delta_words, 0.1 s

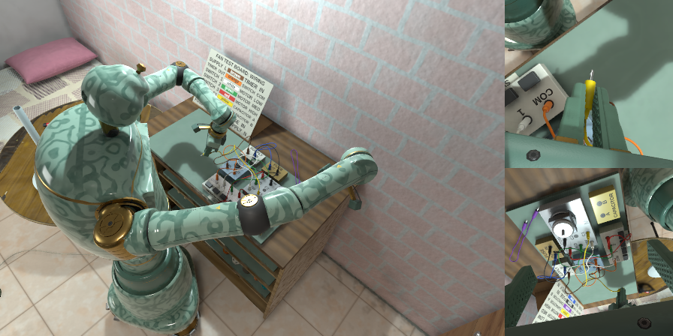R 248 772 558, -27 92 28, -73 -1 -68, 110. L -116 978 878, -33 94 1, 1 -1 100, 9. Base. Camera 1948, 6 77 63, 100 -7 0

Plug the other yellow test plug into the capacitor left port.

R up 1 L right 40 up 11 near 40 ccw 1 tipright 11 close 9 B500500500
